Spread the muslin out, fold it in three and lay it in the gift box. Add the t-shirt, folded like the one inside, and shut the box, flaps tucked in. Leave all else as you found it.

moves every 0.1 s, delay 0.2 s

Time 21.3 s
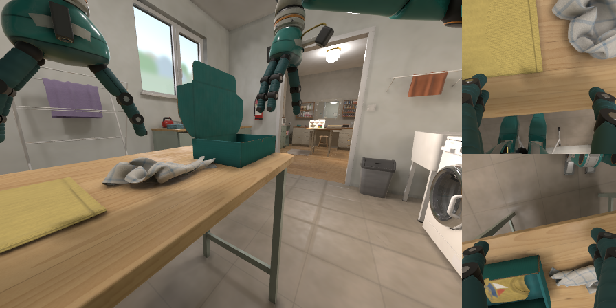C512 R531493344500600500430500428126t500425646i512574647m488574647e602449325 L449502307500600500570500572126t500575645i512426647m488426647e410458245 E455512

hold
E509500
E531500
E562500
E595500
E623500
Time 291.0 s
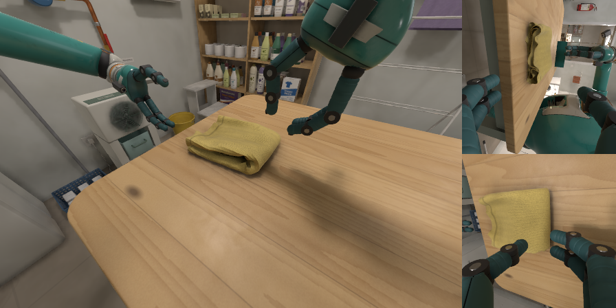C541 R521530308468592522577538449028t500477645i512522646m488522646e595467244 L462538341580527446522404485100t500559645i512442646m488442646e393490309 E534540

R475505519503501504500 L489506501500501499500
R475508519502501504500 L488508500
R477513517501501503500 L488511499
R483520512 L489517498
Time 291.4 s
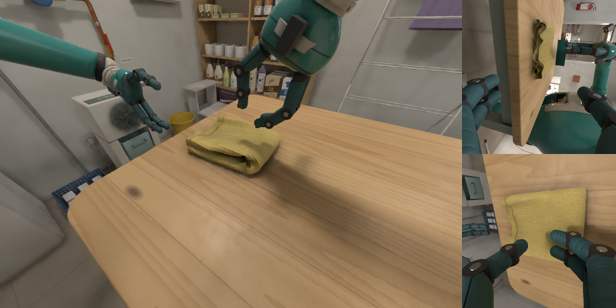C541 R510532317463589526574545450028t500477645i512522646m488522646e587471250 L458541341580526445521403485100t500559645i512442646m488442646e393491309 E534540

R490526507501500500500 L492521497
R496523504 L495518497
R499515502 L497511499
L499505499
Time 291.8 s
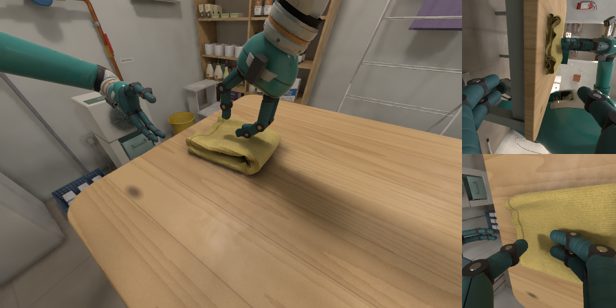C541 R504539321461588526573547450028t500477645i512522646m488522646e579477254 L454547341580526445521403485100t500559645i512442646m488442646e395495309 E534540

R500502500 L500502500
hold
hold
R500503500
R500506500
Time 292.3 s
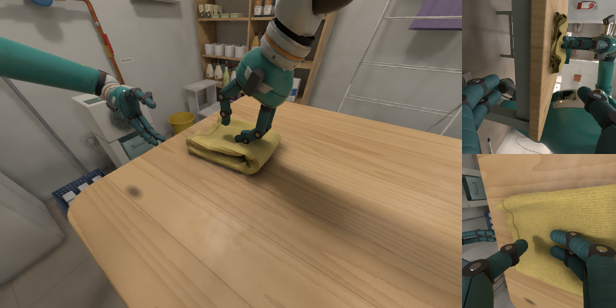C541 R504543322462588527573547450028t500477645i512522646m488522646e578479254 L453550340580526445521403485100t500559645i512442646m488442646e396497309 E534540

R500505500
R500502500
hold
hold
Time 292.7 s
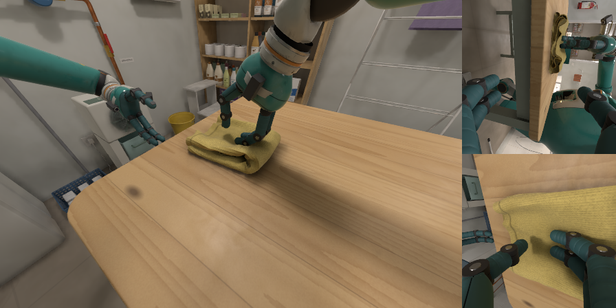C541 R504545322462588527573547450028t500477645i512522646m488522646e578480254 L453550340579526445521403485100t500559645i512442646m488442646e396497309 E534540

hold
R500502500
R500503500
R500503500m500501500
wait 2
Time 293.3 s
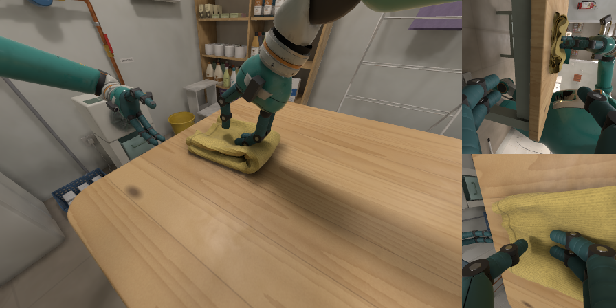C541 R504546322462588527573547450028t500477645i512522646m488522646e578481254 L453550340580526445521403485100t500559645i512442646m488442646e396497309 E534540

Ri500500501m500501501
hold
hold
R500501500
hold
Rm500502500
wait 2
Ri500501500
R497501501m500502501
R493501502
R488501502i500501500m500502501
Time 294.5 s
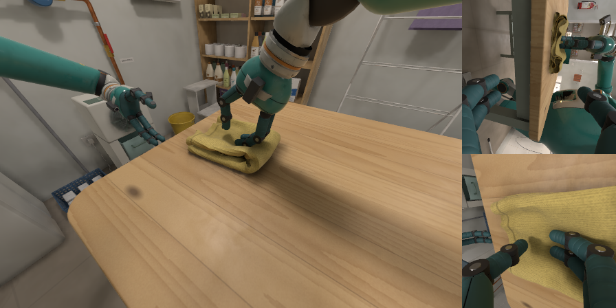C541 R504546322462588527573547450027t500477645i512521647m488522646e578481254 L453550340580526445521403485100t500559645i512442646m488442646e396497309 E534540

R483501502
R480501503
R479501503
R479501503i500501500
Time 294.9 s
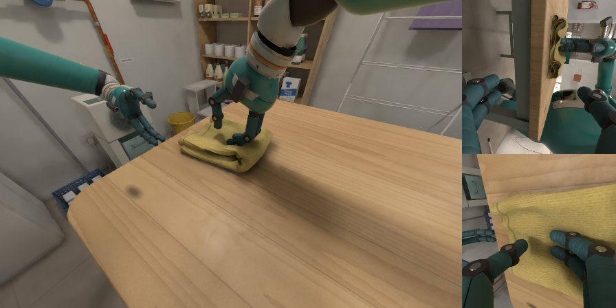C541 R498546323462588527573547450028t500477645i512522647m488522647e574481256 L453550340579526445521403485100t500559645i512442646m488442646e396497309 E534540

R479501503m500501500
R479502503
R479502503
R479501503
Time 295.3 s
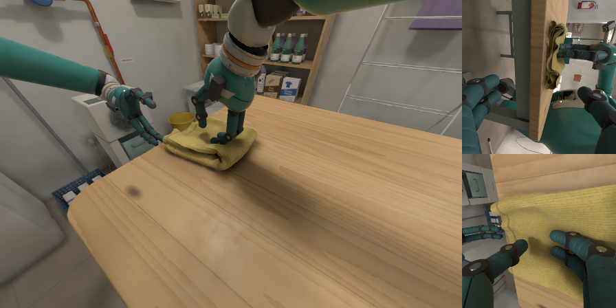C541 R490546324462589526573547450028t500477645i512522646m488522647e567481259 L453550340579526445521403485100t500559645i512442646m488442646e396497309 E534540

R479501503 L500500500
R479501503i500502500
R480501503
R482501502
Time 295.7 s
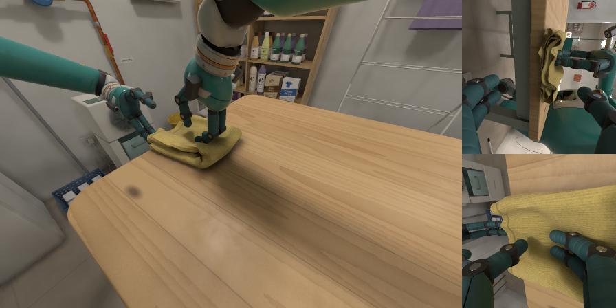C541 R481546325462589526573546450028t500477645i512522646m488522646e559481261 L453550340579526445521403485100t500559645i512442646m488442646e396497309 E534540

R487501501
R492501501i500501501
hold
hold
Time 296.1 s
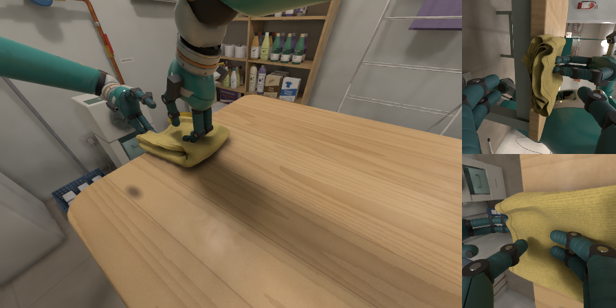C541 R475546326462589526573546450028t500477645i512522646m488522646e553481262 L453550340580526445521403485100t500559645i512442646m488442646e396497309 E534540

Ri500501501
hold
R499497500 L500500500
R500489500 Le500497502
R504482497i500501501 L501500499
R512477494 L503500498
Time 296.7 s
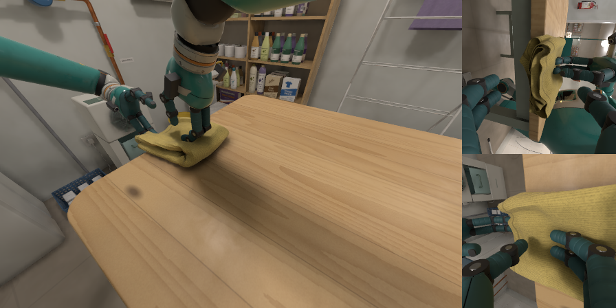C541 R474545326462588527573547450028t500477645i512523647m488522647e552481262 L453550340580526445521403485100t500559645i512442646m488442646e396497309 E534540

R520478491499500499500i500499499m500499500 L505500497
R525483488i500499499 L504500497
R528489486499500498500 L504501497
R530492486498500498500 L504501497
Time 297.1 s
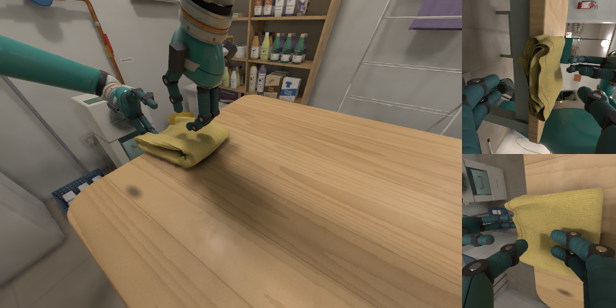C541 R481536323463589526573546450028t500477645i512523647m488523647e559476262 L454550339579526445521403485100t500559645i512442646m488442646e396496309 E534540

R531493486498500498500e527489491 L504501497
R530493485498500497500 L504501498
R529493483498500497500 L504501497
R528494482497500497500 L504501497
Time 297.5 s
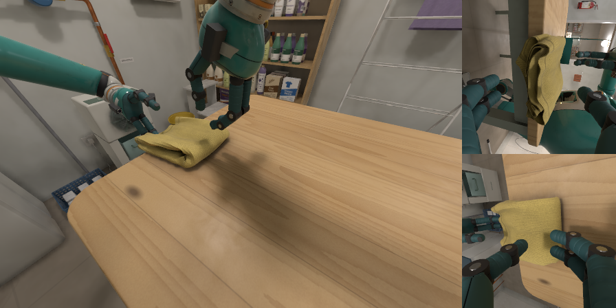C541 R494532317465590525574543449028t500477645i512522647m488522647e572472258 L456550338580526445521403485100t500559645i512442646m488442646e395496308 E534540

R528493482497499497500 L504500497
R528493483497499497500 L505500497
R528494483498500497500 L505501497
R528494482498500497500 L505501497
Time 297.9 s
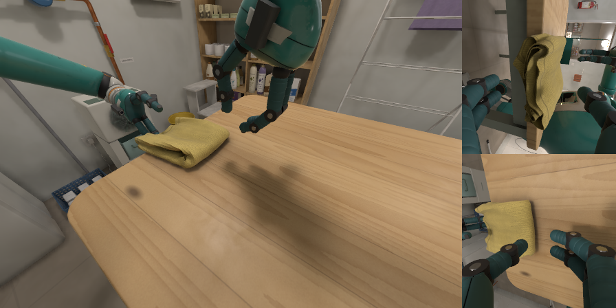C541 R506529309469593522577538448028t500477645i512522647m488522647e583467253 L458551337579526445521403485100t500559645i512442646m488442646e394496308 E534540

R528494481497499497500 L504500496
R528495481497499496500 L504500496
R528495482497499496500 L505501497
R528495482497499496500 L505501497
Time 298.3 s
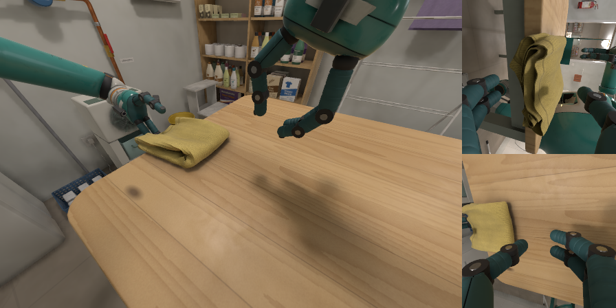C541 R519527301473595518578532447028t500477645i512522647m488522647e593464247 L460551335579526445521403485100t500559645i512442646m488442646e394496307 E534540

R528496482497499496500 L505500497
R528497481497499496500 L505500497
R528497481497500495500 L505500497
R528497481497499495500 L504500496
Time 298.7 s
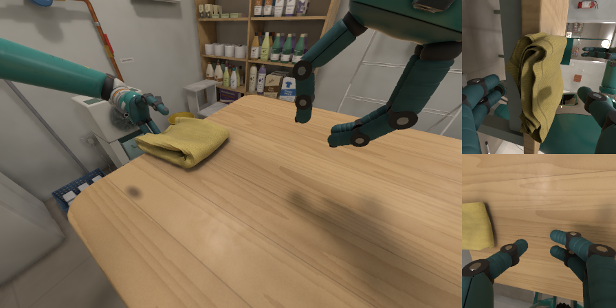C541 R531525293479597515581526447028t500477645i512522647m488522647e601461239 L462551334580526445521403485100t500559645i512442646m488442646e393496307 E534540

R524498484497499496500 L504500497
R516500489 L503500498
R509500494499500499500
R503500498499500499500
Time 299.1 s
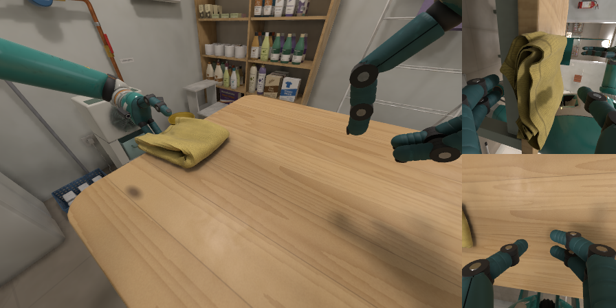C541 R542524285485598511583519447028t500477645i512522647m488522647e607458231 L464551333580526445521403485100t500559645i512442646m488442646e393496307 E534540

hold
hold
R500500500
Lt500495500i500506500m500506500
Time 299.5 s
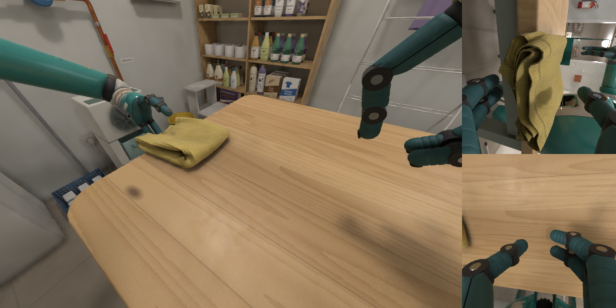C541 R544524284486598510583517447028t500477645i512522647m488522647e608458230 L464551333580526445521403485100t500559645i512442646m488442646e393496306 E534540

hold
L501500500i500506500m500506500
Lt500498500i500506500m500506500
Lt500498500i500506500m500506500
Lt500498500i500506500m500506500
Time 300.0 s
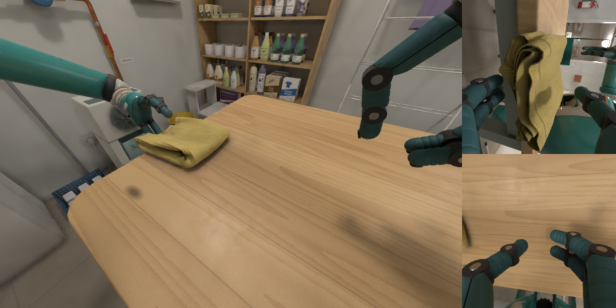C541 R544524284486598510583517447028t500477645i512522647m488522647e608458230 L464551333580526445521403485091t500555645i512447646m488447646e393496307 E534540

Lt500496500i500506500m500506500
Lt500496500i500506500m500506500
Lt500495500i500506500m500505500
Lt500496500i500505500m500505500
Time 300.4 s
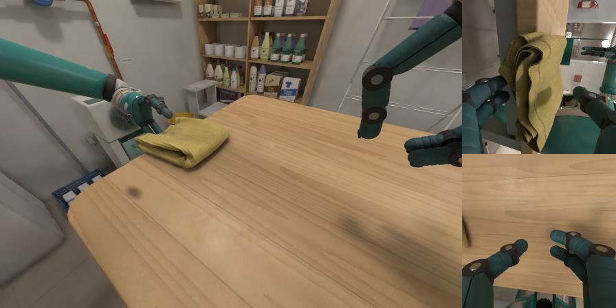C541 R544524284486598510583517447028t500477645i512522647m488522647e608458230 L464551333580526445521403485083t500553645i512453646m488453646e393496307 E534540

Lt500496500i500505500m500505500
Lt500496500i500505500m500505500
Lt500495500i500505500m500505500
Lt500495500i500505500m500505500
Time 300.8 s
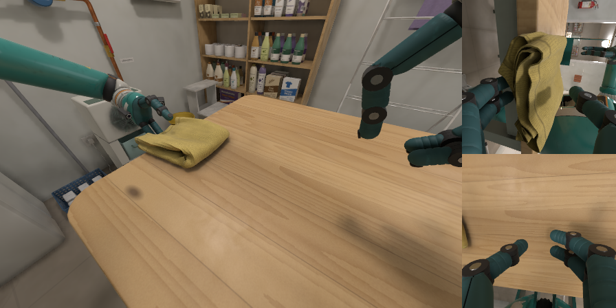C541 R544524284486598510583517447028t500477645i512522647m488522647e608458230 L464551333580526445521403485071t500548645i512460646m488460646e393496307 E534540

Lt500495500i500505500m500505500
Lt500495500i500505500m500505500
Lt500495500i500505500m500505500
Lt500495500i500505500m500505500
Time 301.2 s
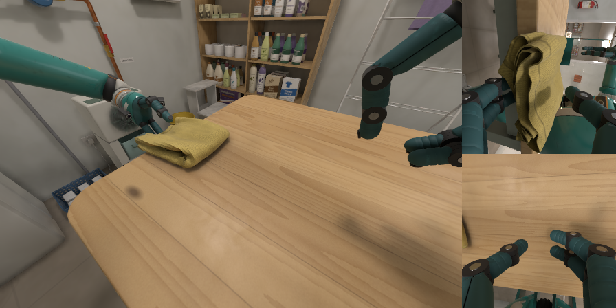C541 R544524284486598510583517447028t500477645i512522647m488522647e608458230 L464551333580526445521403485060t500542645i512466646m488465646e393496307 E534540

Lt500495500i500505500m500505500
Lt500495500i500505500m500505500
Lt500495500i500504500m500505500
Lt500495500i500504500m500505500
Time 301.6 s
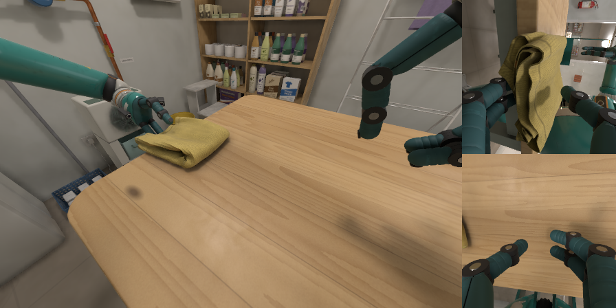C541 R544524284486598510583517447028t500477645i512522647m488522647e608458230 L464551333580526445521403485048t500536645i512471646m488471646e393496307 E534540

Lt500495500i500504500m500505500
Lt500495500i500504500m500504500
Lt500495500i500504500m500504500
Lt500495500i500504500m500504500
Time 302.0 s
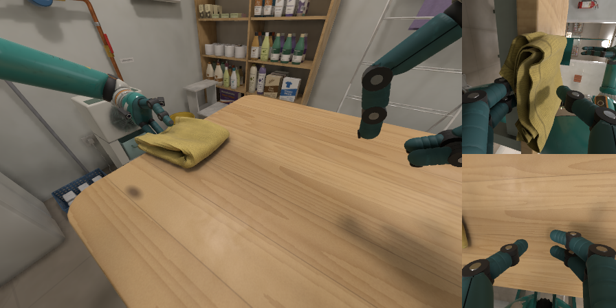C541 R544524284486598510583517447028t500477645i512522647m488522647e608458230 L464551333580526445521403485037t500531645i512476646m488477646e393496307 E534540

Lt500495500i500504500m500504500
Lt500495500i500504500m500504500
Lt500495500i500504500m500504500
Lt500495500i500504500m500504500
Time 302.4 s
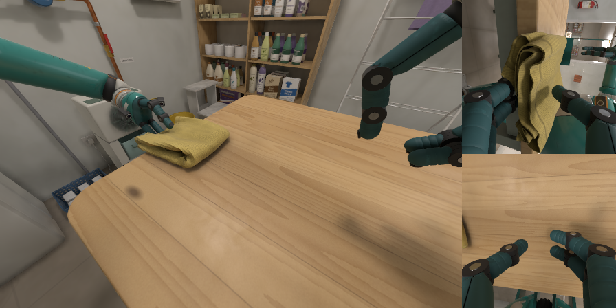C541 R544524284486598510583517447028t500477645i512522647m488522647e608458230 L464551333580526445521403485027t500525645i512480646m488481646e393496307 E534540

Lt500495500i500504500m500504500
Lt500495500i500504500m500505500
Lt500495500i500504500
Lt500495500i500504500m500505500
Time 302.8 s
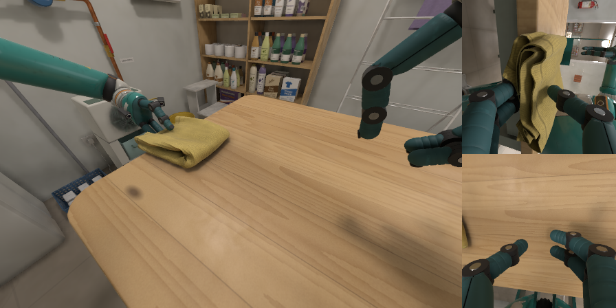C541 R544524284486598510583517447028t500477645i512522647m488522647e608458230 L464551333580526445521403485017t500519645i512485646m488486646e393496307 E534540

Lt500495500i500504500m500505500
Lt500495500i500504500m500505500
Lt500495500i500505500m500505500
Lt500495500i500505500m500506500
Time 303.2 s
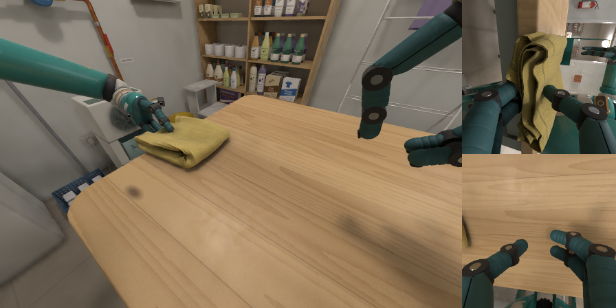C541 R544524284486598510583517447028t500477645i512522647m488522647e608458230 L464551333580526445521403485007t500513645i512489646m488490647e393496307 E534540

L501500499t500495500i500505500m500507499
Lt500494500i500506500m500508499
Lt500495499i500507499
Lt500496498i500506498m500505498
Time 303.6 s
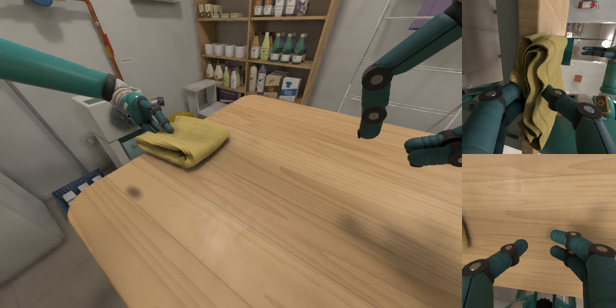C541 R544524284486598510583517447028t500477645i512522647m488522647e608458230 L464551333579526445521403485001t500510646i512492647m488492648e393496306 E534540

Lt500491496i500507497m500508497
Lt500487494i500510495m500511495
Lt500484493i500513494m500513494
hold
Li500512495
hold
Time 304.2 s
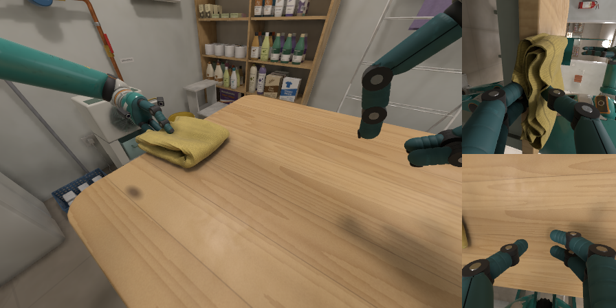C541 R544524284486598510583517447028t500477645i512522647m488522647e608458230 L464551333579526445522404485000t500509647i512493648m488494648e393496306 E534540

hold
hold
hold
hold
hold
hold
hold
hold
hold
hold
hold
L502499498
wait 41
R505499495e503495496 L501492499501500502500
R509499491499500499500 L499484501504500506500
R512499488 L500478501507500510500m500512495
R513498487499500498500 L501475499508500513500
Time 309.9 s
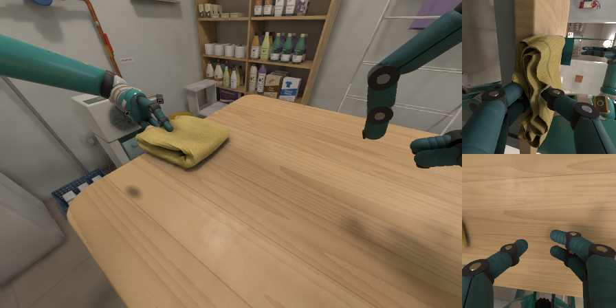C541 R545523283486599510583517447028t500477645i512522647m488522647e609456229 L464549333579529446524404484000t500509647i512493648m488494648e392494306 E534540

R512499488 L504475497509500514500
R511499489499500499500 L507476496510500514500
R511499489499501499500 L509477495510500513500
R512499489499501498500 L509478494509500513500
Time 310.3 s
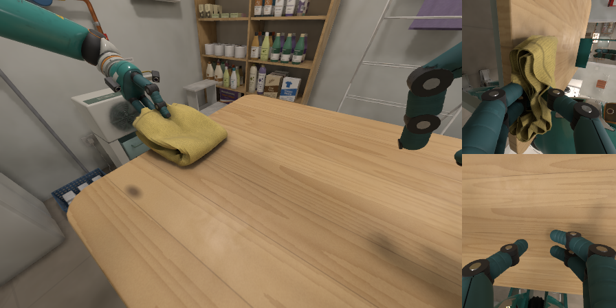C541 R550523278488599508583515447028t500477645i512522647m488522647e612455224 L465539332571550451542414472000t500508647i512493648m488494648e386477307 E534540

R512499488 L510479493509500514500
R513499488499500499500 L512479492509500514500
R514499487498500499500 L514479491509500513500
R514498486498500498500 L515480491509500513500
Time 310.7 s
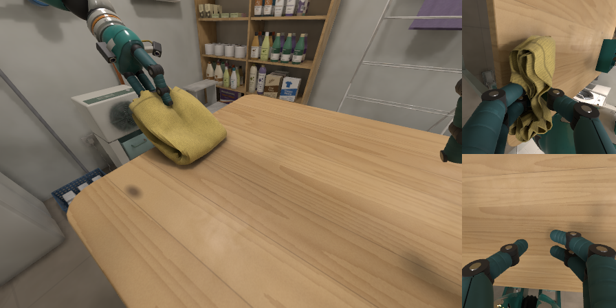C541 R555522273490599507583512446028t500477645i512522647m488522647e615454218 L469530329558570459558429460000t500508647i512493648m488494648e385461306 E534540

R514498486499501498500 L516480491509500514500
R514498486499501498500 L516481490509500514500
R514499486 L517482489508498514500
R513499487498500499500 L518484489508496514500
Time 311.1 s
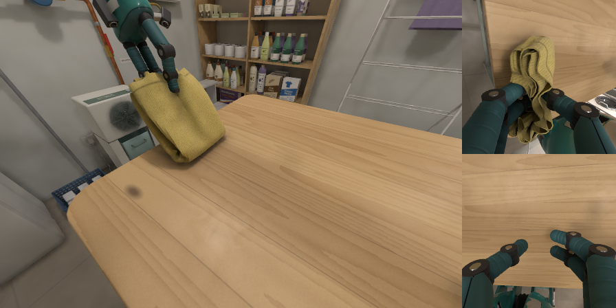C541 R562522267493600506583509445028t500477645i512522647m488522647e617453212 L475521326542586470571449451000t500508647i512493648m488494648e387454307 E534540

R513499487498500498500e503493486 L519484489507495514500
R513499487 L519485489506494514500e528510523
R513498487499501498500 L519485489506491513500e533508523
R514498487 L520484488505489511500
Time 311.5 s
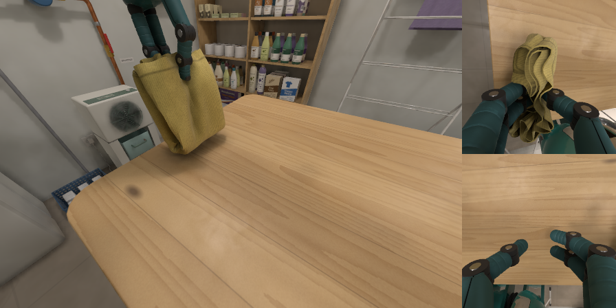C541 R568521261495600503583506445028t500477645i512522647m488522647e619451204 L483515321524596483582471451000t500508646i512493648m488494648e394458314 E534540

R513499487499500499500 L519486489504487509500
R512499488499500499500 L518487490503486508500
R510499490499500498500 L516488491502484507500
R509499491 L514490493501484506500
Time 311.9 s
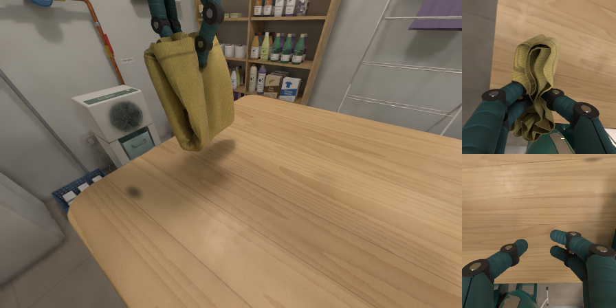C541 R573521255497600502583504444028t500477645i512522647m488522647e620449197 L490509317511599493593488465000t500508646i512493648m488494648e408461323 E534540

R508499493499501499500 L512492494501484504500
R506499494499501499500 L511492494501484503500
R505499494 L510493495501483503500
R505500495 L509495496501483502500
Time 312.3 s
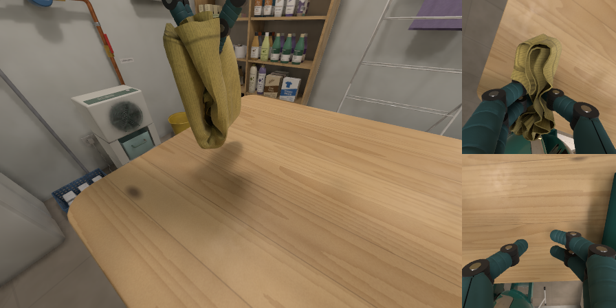C541 R577520251499600501582502443028t500477645i512522647m488522647e621448192 L496504314504600497599496488000t500508646i512493648m488494648e421461328 E534540

R504500496499500500500 L508496497501483502500
R504500497 L507496497501484502500
R503499498 L506497498501484501500
R502500498500500499500 L505498498500484500500
